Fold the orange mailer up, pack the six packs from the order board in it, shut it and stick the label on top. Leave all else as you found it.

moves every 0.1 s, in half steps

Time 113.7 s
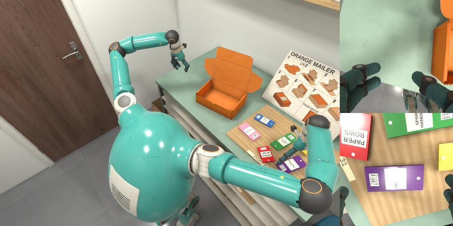C549 R612726366500600500595500532126t500421644i512577645m488578645e577658301 L493699509515598516575499434045t500531646i512469646m488469647e411652497

R498524498
R493548495
R493560495i500502499
R497558496
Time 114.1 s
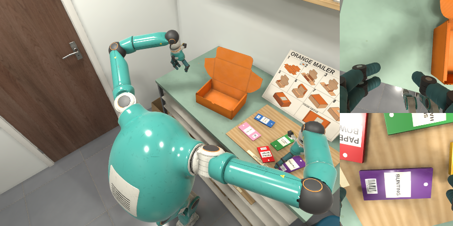C549 R611736365499600500595501532126t500418642i512580643m488580643e577659301 L493699509515598516575499434045t500531646i512469646m488469647e411652497

R498550498
R500540498
R500522500
R500508500
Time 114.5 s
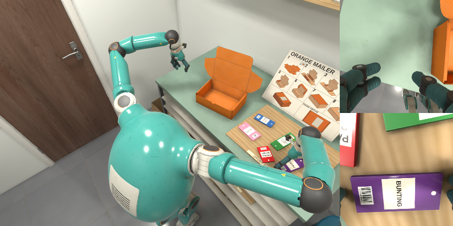C549 R611742365500600500595500532126t500418641i512581642m488581642e579660302 L493699509515598516575499434045t500531646i512469646m488469647e411652497

hold
hold
R500498500t500510504i500492504m500492504
R500490500t500514504i500489504m500489504
R500492500t500512504i500489504m500489504
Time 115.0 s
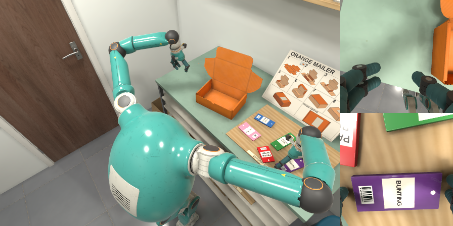C549 R611741365500600500595500532126t500424644i512576645m488576645e578660302 L493699509515598516575499434045t500531646i512469646m488469647e411652497

Rt500505502i500491502m500491502
Ri500487501m500487501
Rt500501500
Rt500495499i500500501m500500501
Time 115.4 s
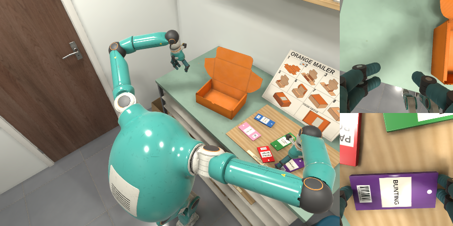C549 R611741365500600500595500532121t500426644i512565646m488564646e578660302 L493699509515598516575499434045t500531646i512469646m488469647e411652497

Ri500502501m500502501
R500504500t500503502i500497501m500497501
R502508500t500507503i500493500m500493500
R500506500i500493500
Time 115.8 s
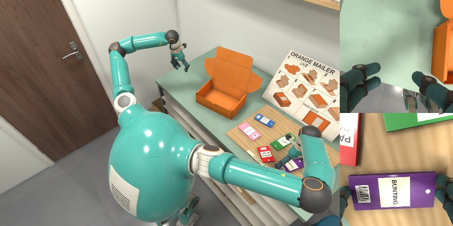C549 R611741365500600500595499532123t500425645i512564647m488565647e578659302 L493699509515598516575499434045t500531646i512469646m488469647e411652497

R500502498
R500494498
R500484500
R500462500
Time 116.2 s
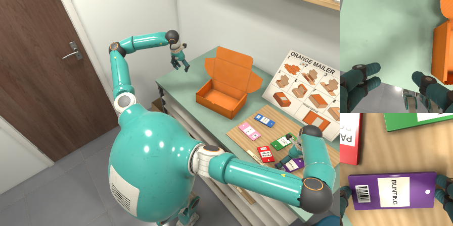C549 R611740365500600500595500532121t500425645i512563646m488563646e578659302 L493699509515598516575499434045t500531646i512469646m488469647e411652497

R500446500
R500444500
R500450500
R500470500
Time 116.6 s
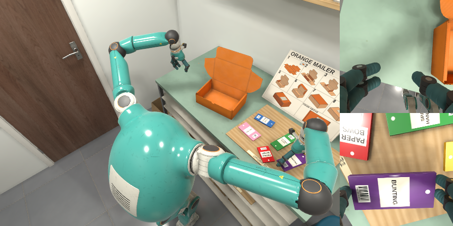C549 R611729364500600500595500532121t500425645i512563646m488563646e576657300 L493699509515598516575499434045t500531646i512469646m488469647e411652497

hold
hold
hold
R489494520500506500500
